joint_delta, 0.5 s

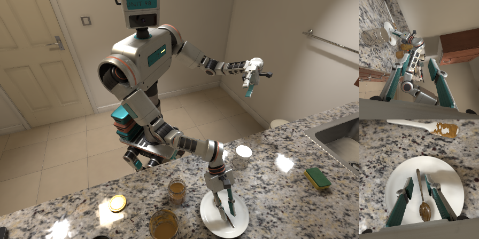R joints 42 4 22 80 126 101 -18, 712 -559 42, 45 -40 -80, -66 -75 0, 32. L joints 57 12 -31 68 -93 84 -19, 650 -32 288, -3 -100 -6, -39 -5 92, 50. Torso joints 352. Camera 663 -922 821, -30 68 -67, 92 40 0

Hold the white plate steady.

R532510444624377739362529 L501500500500500500501500 T499
